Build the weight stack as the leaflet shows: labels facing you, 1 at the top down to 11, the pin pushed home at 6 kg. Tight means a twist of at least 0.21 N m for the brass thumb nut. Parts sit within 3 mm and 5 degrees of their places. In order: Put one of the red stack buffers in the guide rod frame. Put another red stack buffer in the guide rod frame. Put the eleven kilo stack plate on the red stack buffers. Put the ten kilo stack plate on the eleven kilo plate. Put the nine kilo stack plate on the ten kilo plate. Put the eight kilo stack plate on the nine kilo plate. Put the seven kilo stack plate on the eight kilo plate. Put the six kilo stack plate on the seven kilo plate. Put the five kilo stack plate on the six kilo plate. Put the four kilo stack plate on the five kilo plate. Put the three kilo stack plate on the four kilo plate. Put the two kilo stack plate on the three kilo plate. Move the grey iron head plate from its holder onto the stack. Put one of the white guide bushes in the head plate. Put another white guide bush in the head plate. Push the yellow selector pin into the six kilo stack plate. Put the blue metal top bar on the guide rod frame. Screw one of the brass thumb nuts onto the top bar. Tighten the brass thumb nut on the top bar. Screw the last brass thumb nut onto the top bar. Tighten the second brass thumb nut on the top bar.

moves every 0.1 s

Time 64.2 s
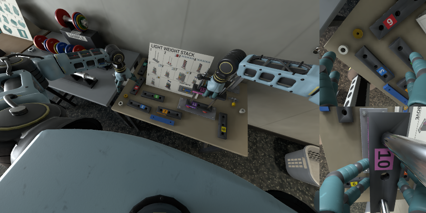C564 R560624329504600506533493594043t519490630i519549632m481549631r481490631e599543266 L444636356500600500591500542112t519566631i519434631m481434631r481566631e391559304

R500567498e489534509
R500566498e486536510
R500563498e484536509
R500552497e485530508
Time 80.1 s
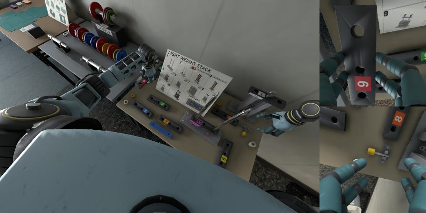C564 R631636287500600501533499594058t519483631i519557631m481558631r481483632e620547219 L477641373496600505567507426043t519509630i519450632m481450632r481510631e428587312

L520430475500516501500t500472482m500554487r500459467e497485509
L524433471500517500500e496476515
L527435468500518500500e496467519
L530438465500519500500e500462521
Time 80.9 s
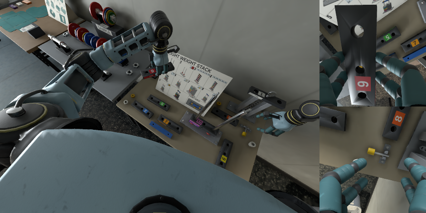C564 R631637287500600501533499594058t519483631i519557631m481558631r481483632e620547219 L496603352498600507533507406043t519509630i519450632m481451632r481510631e427568322

L542453456500520500500e525452515
L544456455500520500500e531451512
L545459454500520500500e535446509
L546461453500520500500e539452504
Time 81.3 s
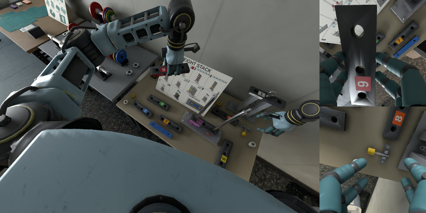C564 R631636288500600501533499594058t519483631i519557631m481558631r481483632e620547219 L510589338499600507510507401043t519509630i519450632m481451632r481510631e436552326

Re500500503 L547464453500519500500e543453499
L549466453500519500500e547463495
L550470452501520500500t500473483i500554487m500553487e551472491
L552472452501520499500e554480487
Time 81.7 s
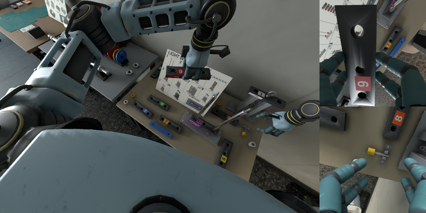C563 R631637288500600501533499594058t519483631i519557631m481558631r481483632e620547219 L526579323500600507488507401043t519509630i519450632m481450632r481510631e451539326

L552476451501520499500e557482482
L553480451500520499500
L553484451500521500500
L554490451500522499500
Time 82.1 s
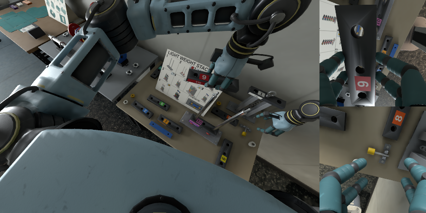C563 R631637288500600501533499594058t519483631i519557631m481558631r481483632e619547219 L544573308501600506466506406043t519509630i519450632m481451632r481510631e469534319

L552496454501522499500e550487465
L543505462501519499500e539492469
L531512472501516499500e529497476
L517516484501510498500e515504488
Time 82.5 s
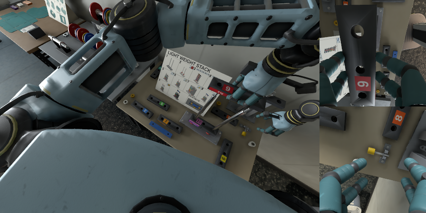C563 R630637288500600501533499594058t519483631i519557631m481558631r481483632e619547220 L559575295502600505445506416043t519509630i519450632m481451632r481510631e483532310

L506516493501506498500e507507496
L500510498e503505499
L498504499t500473484i500553487r500460468e500503500
Le501500499
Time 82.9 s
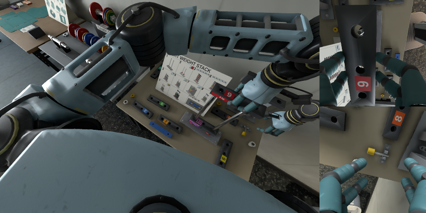C563 R630637288500600501533499594058t519483631i519557631m481558631r481483632e619547219 L561580293504600505441507420043t519509630i519450632m481451632r481510631e485534308

hold
hold
hold
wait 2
L497496499
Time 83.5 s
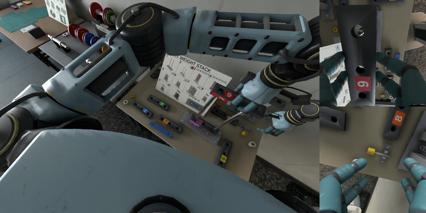C563 R630637288500600501533499594058t519483631i519557631m481558631r481483632e619547219 L561580293504600506441507419043t519510630i519450631m481451632r481510631e485534309

hold
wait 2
L497499501
L496503503502499500500
L496508503
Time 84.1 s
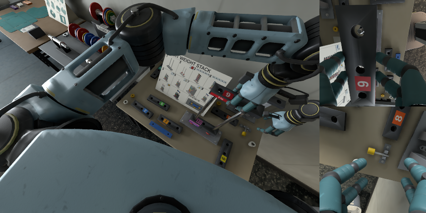C563 R630637288500600501533499594058t519483631i519557631m481558631r481483632e619547219 L561582294504600506442507419043t519510630i519450631m481451632r481510631e485534309

L497512501
L497513499
L498512499
L498510499
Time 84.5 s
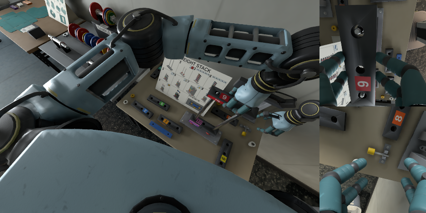C563 R630637288500600501533499594058t519483631i519557631m481558631r481483632e619547219 L561587295503600507442507419043t519510630i519450631m481451632r481510631e484537310

L498507499
L498504499
hold
Lt500474485m500552488r500460469
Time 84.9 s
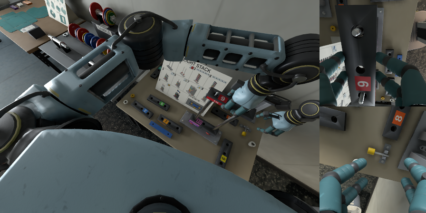C563 R630637288500600501533499594058t519483631i519557631m481558631r481483632e619547219 L561589295503600507442507419043t519510630i519450631m481451632r481510631e484538310

hold
hold
L498507499
L498520499
L498538499
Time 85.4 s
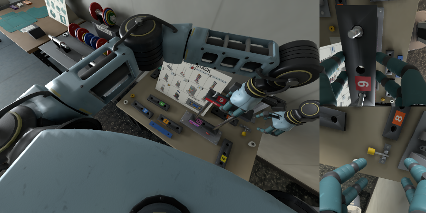C563 R630637288500600501533499594058t519483631i519557631m481558631r481483632e619547220 L561594295503600507442507419043t519510630i519451631m481451632r481510631e484539310

L498551499
L498559499
L498563499
L497564499
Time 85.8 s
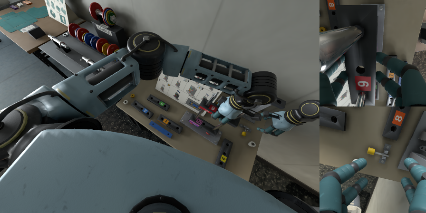C563 R630637288500600501533499594058t519483631i519557631m481558631r481483632e619547219 L561614295503600507442507419043t519510631i519451631m481451632r481510631e485548310

L497564499
L497563499
L498563499501500499500i500551488
L498562499
